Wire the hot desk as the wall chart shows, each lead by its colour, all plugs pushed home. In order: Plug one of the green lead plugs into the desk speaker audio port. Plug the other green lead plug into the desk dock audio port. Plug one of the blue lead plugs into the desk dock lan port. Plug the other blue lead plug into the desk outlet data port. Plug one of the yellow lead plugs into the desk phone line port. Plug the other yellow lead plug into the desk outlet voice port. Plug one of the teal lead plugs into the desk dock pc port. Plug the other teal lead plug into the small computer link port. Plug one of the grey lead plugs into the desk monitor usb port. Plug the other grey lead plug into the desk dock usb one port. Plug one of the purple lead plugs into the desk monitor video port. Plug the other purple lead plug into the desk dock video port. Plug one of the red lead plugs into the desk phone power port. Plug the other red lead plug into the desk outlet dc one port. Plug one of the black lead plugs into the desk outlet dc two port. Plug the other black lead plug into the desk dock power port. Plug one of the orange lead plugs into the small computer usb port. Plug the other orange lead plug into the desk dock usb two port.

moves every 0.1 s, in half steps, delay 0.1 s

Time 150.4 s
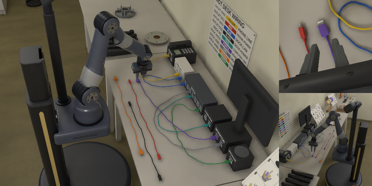C541 R507807645490595529594500533027e468689593

R498510504502492500500
hold
hold
hold
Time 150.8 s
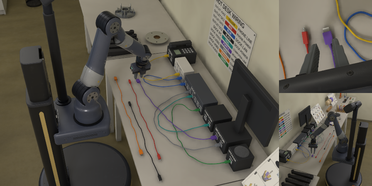C541 R506810647488595529592500540027e469690595

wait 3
R502500498
hold
R500498498
hold
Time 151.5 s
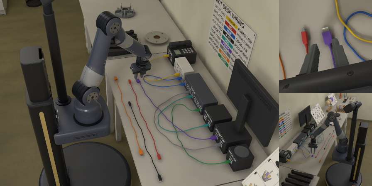C541 R506810647488595529592500540027e470690595

R500500498
R502512502
R502526504500502502500
R502534508
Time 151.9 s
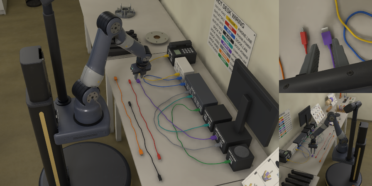C541 R506811648488595529592500540027e470691596

R500536508500502500500
R498528508
R496518504
R498508502
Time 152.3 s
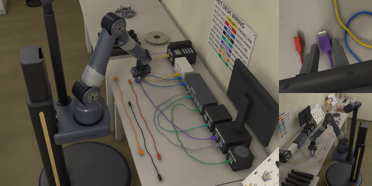C541 R506818650488595529592500539027e475694600

hold
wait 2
R500498498500500500473
hold
hold
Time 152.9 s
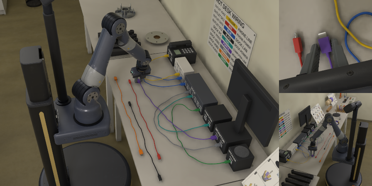C541 R506819650488595529592500539021e475695601

hold
R498494498500502500500
R498484498
R500468498500506500500
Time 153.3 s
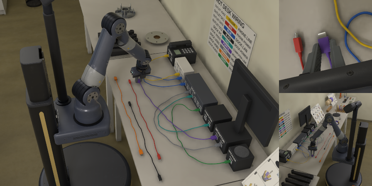C541 R506818650488595529592500538019e475694601

R504452496500510500500
R516448486500518500500
R533454471500528500500
R555466457500540500500
